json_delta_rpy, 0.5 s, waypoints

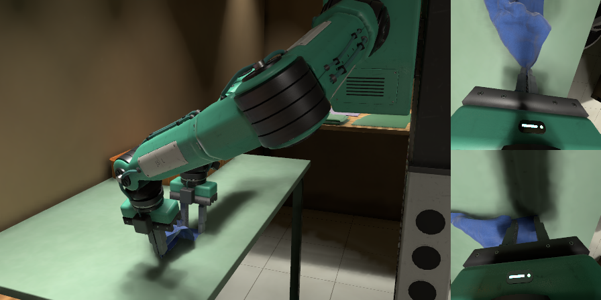R 435 258 14, 3 0 -100, -100 1 -3, 35. L 422 446 48, 0 -30 -95, -100 0 0, 2. Base. Camera -27 1189 489, 36 -90 -26, -93 -37 -1

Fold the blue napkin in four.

{"right": {"position": {"x": -0.3, "y": -0.6, "z": -2.1}, "rotation": {"roll": 0.3, "pitch": 0.4, "yaw": 0.0}}, "left": {"position": {"x": -0.1, "y": 8.4, "z": -0.2}, "rotation": {"roll": 1.4, "pitch": 0.1, "yaw": 0.1}, "grip": 0.03}}
